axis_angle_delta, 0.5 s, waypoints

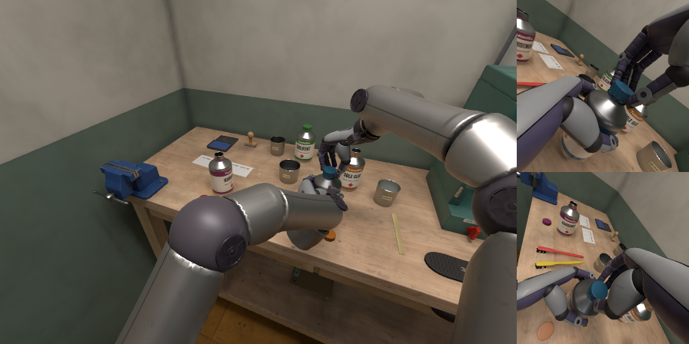R 593 -240 195, -2 1 -100, 89 45 -1, 28, tips 15 26 136, 24 72 138, 5 68 137, -13 65 134. L 596 -249 119, 47 -81 -35, -87 -50 0, 70, tips 17 -9 136, 27 -95 138, 5 -96 138, -16 -98 134. Camera 57 -4 580, 81 -4 -59, -4 -100 0

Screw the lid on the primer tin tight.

right position: -0.4 -0.1 0.0; rotation: -0.01 -0.01 -1.00 41.5; gripper: 1.2; thumb: 0.5 3.1 -1.0; index: -0.2 -2.1 -0.7; middle: 0.0 -1.0 -0.4; ring: 0.0 0.0 0.0
left position: 0.0 0.1 0.1; rotation: 0.49 0.10 0.87 0.1; gripper: 5.5; thumb: 0.4 -3.5 -0.5; index: 0.0 1.7 0.0; middle: -0.1 1.3 -0.2; ring: -0.1 0.6 0.0
